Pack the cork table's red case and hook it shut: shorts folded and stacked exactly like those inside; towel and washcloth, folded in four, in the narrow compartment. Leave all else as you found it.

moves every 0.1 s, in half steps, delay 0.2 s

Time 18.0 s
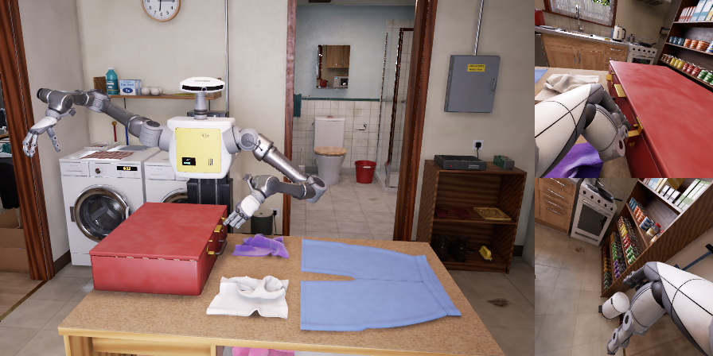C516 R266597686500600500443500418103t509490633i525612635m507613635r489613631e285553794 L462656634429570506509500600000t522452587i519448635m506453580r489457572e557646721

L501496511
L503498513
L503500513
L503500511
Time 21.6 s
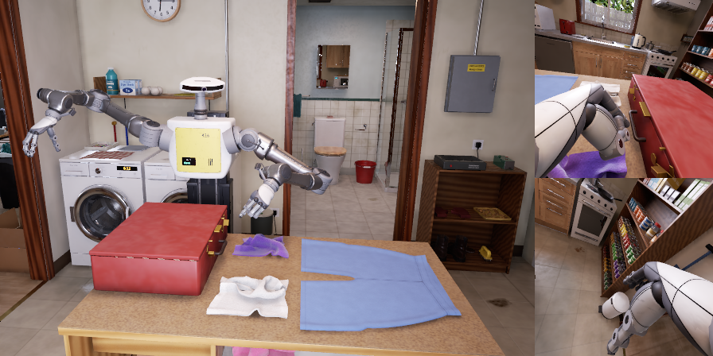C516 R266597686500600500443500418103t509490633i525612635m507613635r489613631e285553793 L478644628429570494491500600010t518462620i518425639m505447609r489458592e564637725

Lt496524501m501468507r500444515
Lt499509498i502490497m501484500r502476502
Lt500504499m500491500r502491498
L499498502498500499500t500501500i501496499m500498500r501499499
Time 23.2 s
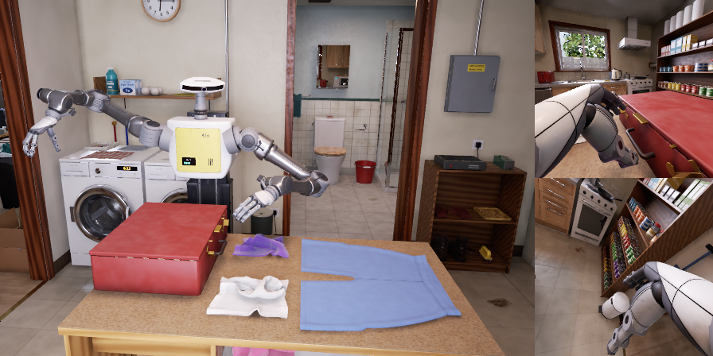C516 R266597686500600500443500418103t509490633i525612635m507613635r489613631e285553793 L476645623431569477514544589081t511497634i525399635m506402635r489401631e562642729

L498502493472514496500t501495500i500505500m500505500r500504500
L498502493472514496500t501495500i500505500m500505500r500505500
L496502493472514496500t501495500i500505500m500505500r500505500
L496502493472514496500t501495500i500505500m500505500r500505500
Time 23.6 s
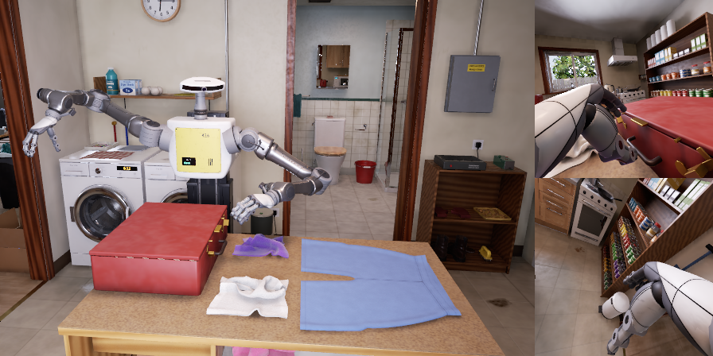C516 R266597686500600500443500418103t509490633i525612635m507613635r489613631e285553793 L475645621431565469525562575067t512491634i525407635m506409635r489408631e565636728

L496502493472514496500t501495500i500505500m500504500r500504500
L496500491472512496500t501496500i500505500m500505500r500505500
L498502491472512496500t501496500i500505500m500505500r500505500
L498502493472514496500t501496500i500505500m500505500r500505500
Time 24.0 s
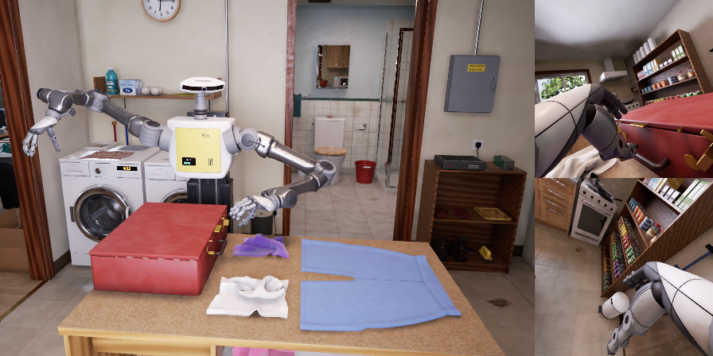C516 R266597686500600500443500418103t509490633i525612635m507613635r489613631e285553794 L474646619429560463533574558055t513485634i525413635m506415636r489414631e568625722

L498502493472514496500t501496500i500505500m500504500r500504500
L496502493472514496500t501496500i500505500m500505500r500505500
L496502491472514496500t501496500i500505500m500505500r500505500
L494502492474514497500t501496500i500505500r500503500
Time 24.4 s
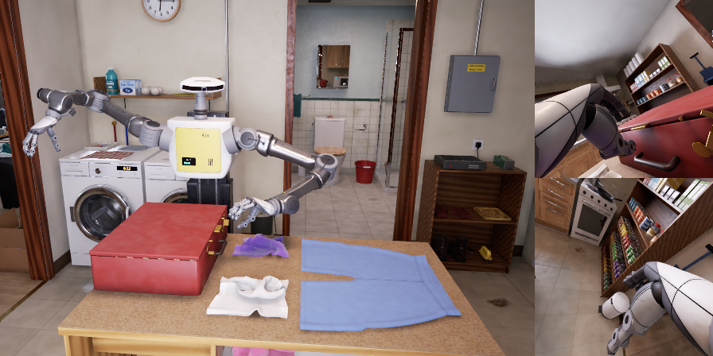C516 R266597686500600500443500418103t509490633i525612635m507613635r489613631e285553794 L473646617427554458540583538043t514480634i525420635m506421636r489421631e569618714

L488504490484510498500
L480506490t500499500i500501500
L474506489t500492499i500504499m500502499
L476506489t500500501i500501500m500499500
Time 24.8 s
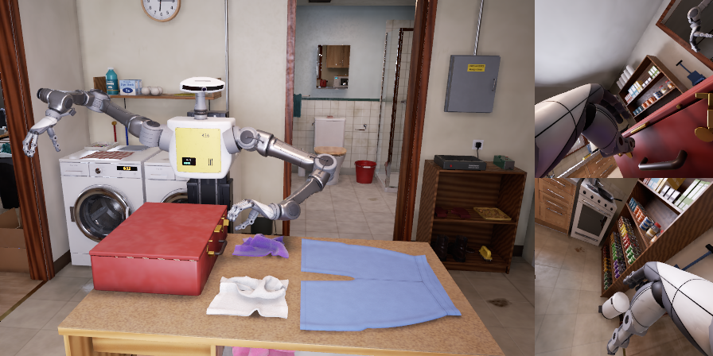C516 R266597686500600500443500418103t509490633i525612635m507613635r489613631e285553794 L470647614425550457544586525036t514476634i525424635m506425635r489424631e567618708

L485504494t500501500m500499500
Lt500501500i500498500
Li500499500
hold
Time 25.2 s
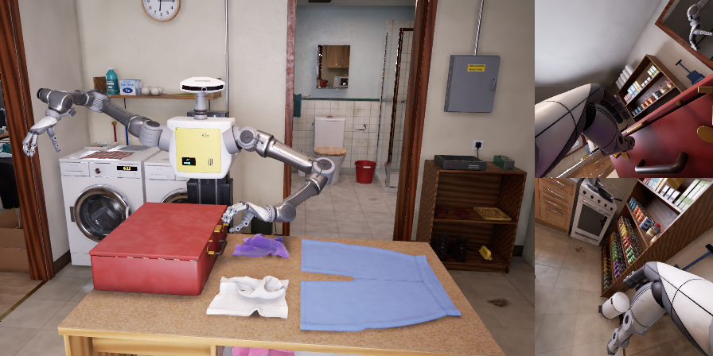C516 R266597686500600500443500418103t509490633i525612635m507613635r489613631e285553794 L467648612425550457544586525034t514475634i525425635m506424635r489424631e565621706

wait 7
L498498499
L494498498
L490500497
L490500497
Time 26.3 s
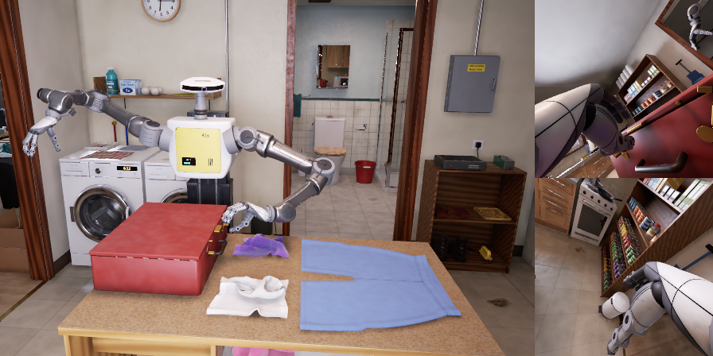C516 R266597686500600500443500418103t509490633i525612635m507613635r489613631e285553794 L467648612425550457544586525033t515474634i525424635m506424635r489424631e564622706

L490500497
L490500497
L490500497
L490498497
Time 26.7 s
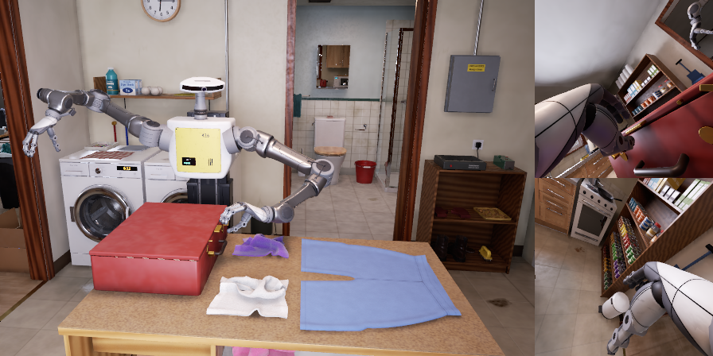C516 R266597686500600500443500418103t509490633i525612635m507613635r489613631e285553794 L465648611425550457544586525033t515474634i525424635m506424635r489424631e564623705

L490498497
L490500497
L490500497498500501500
L490500497
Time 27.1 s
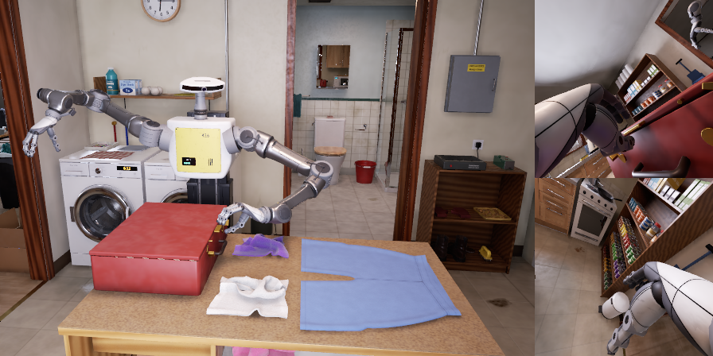C516 R266597686500600500443500418103t509490633i525612635m507613635r489613631e285553794 L462649610425550457544586525033t515474634i525424635m506424635r489424631e562624704

L490498497
L490498497
L488498497
L490500499
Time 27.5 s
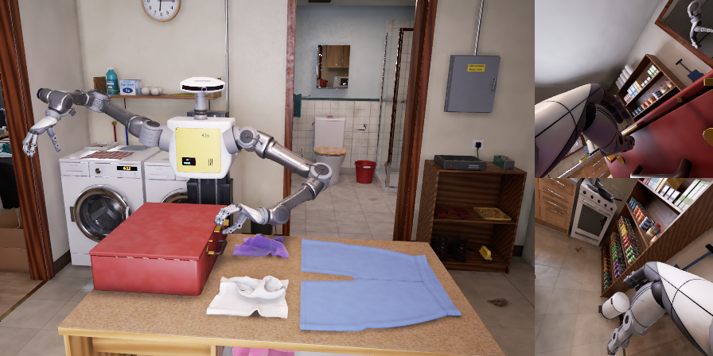C516 R266597686500600500443500418103t509490633i525612635m507613635r489613631e285553794 L460649609425550457543587524033t515474634i525424635m506424635r489424631e561626703

L489500501
L489498503
L489498503
L491498504
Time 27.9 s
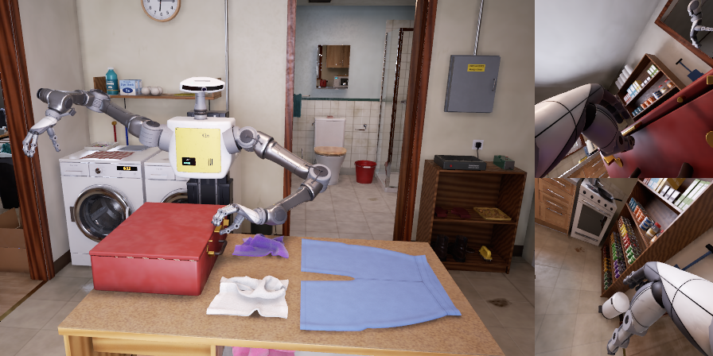C516 R266597686500600500443500418103t509490633i525612635m507613635r489613631e285553794 L458649609425550457543587524033t515474634i525424635m506424635r489424631e560628702

L491500504
hold
hold
hold
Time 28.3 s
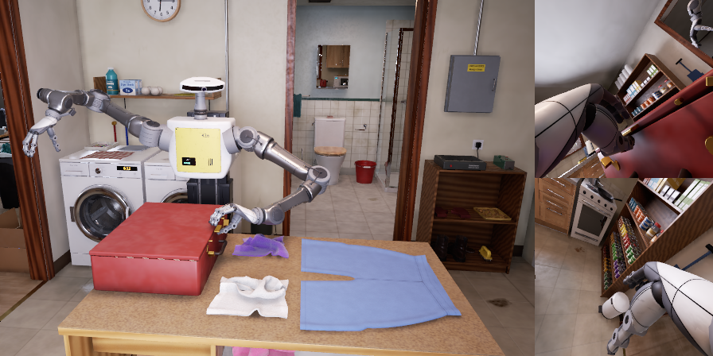C516 R266597686500600500443500418103t509490633i525612635m507613635r489613631e285553794 L455649609425550456543587524033t515474634i525424635m506424635r489424631e559630701

L503498505i500501500m500502500r500502500
L505496505502498501500t501496500i500504500m500505500r500505500
L503486505501498498500i500504500r500505500
L501478504499498498500i500504500m500504500r500504500
L499466504495496496500i500501500m500500499r500504500
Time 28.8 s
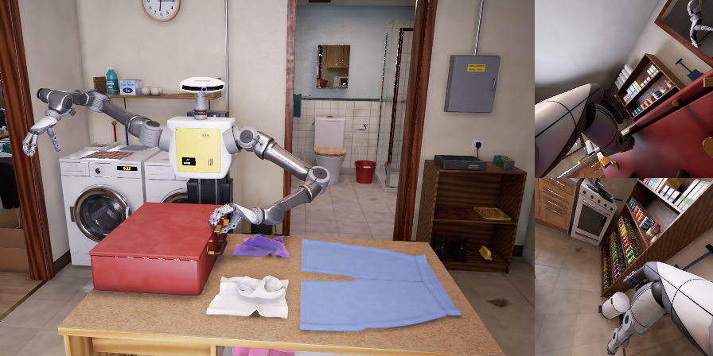C516 R266597686500600500443500418103t509490633i525612635m507613635r489613631e285553794 L456649610425550456543587525028t515472634i525427635m506428635r489427631e559630702

L499462504495496496500t501486497i499505499m500502499
L496460505495496496500t502475493i499510497m500505498r500502500
L496462505495496496500t504465487i498516494m500508497
L496464505495496496500t502474490i499510496
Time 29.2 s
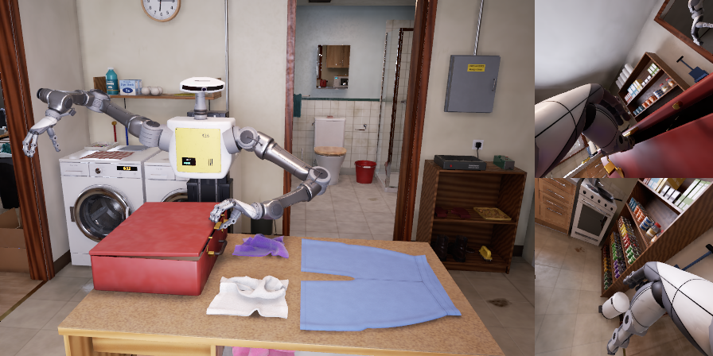C516 R266597686500600500443500418103t509490633i525612635m507613635r489613631e285553794 L455643610428551453545586524023t515470634i524432635m506430634r489432631e560631704

L495466505493496494500t501483494i499509497m500504499r500502500
L495466505493496494500t500491498i500505499m500502501r500504500
L495466505495496496500t499495499i500502500m500500501
L495466505495496496500t499498499i500500501m500498501
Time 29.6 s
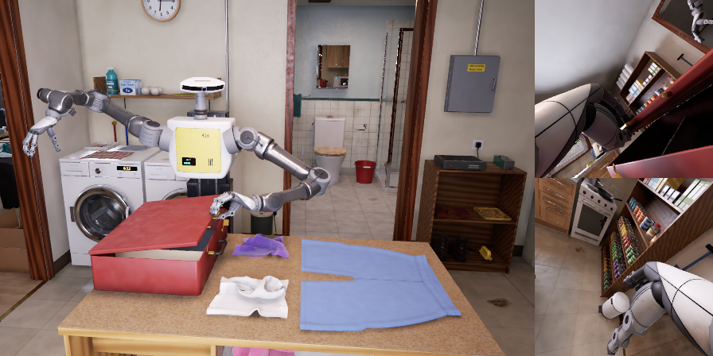C516 R266597686500600500443500418103t509490633i525612635m507613635r489613631e285553794 L455637610431551449547585522008t517461632i524437633m506436633r489433631e559633705

L493466504495496496500t499499499i500499500
L493460504493496494500m500501500r500499500
L490456506491496493500t501497500
L490452506491496493500t501496499m500501499
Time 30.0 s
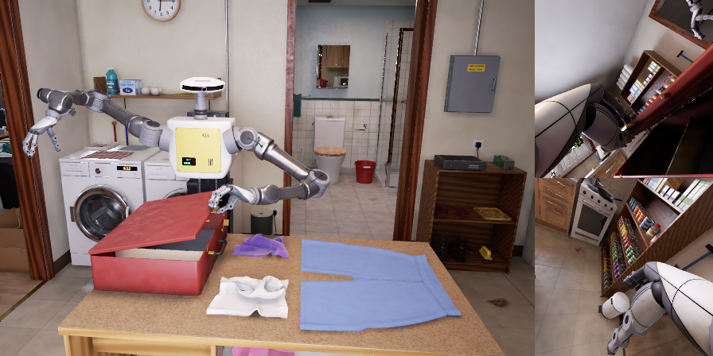C516 R266597686500600500443500418103t509490633i525612635m507613635r489613631e285553794 L454631610433551446549585521013t516465633i524437634m506434634r489436631e558635706

L488452505491496495500t500502501i501496502m500496502r500496500
L486452506491496495500t500499501m500496502
L486454506490496493500
L484454506490496493500t501493499
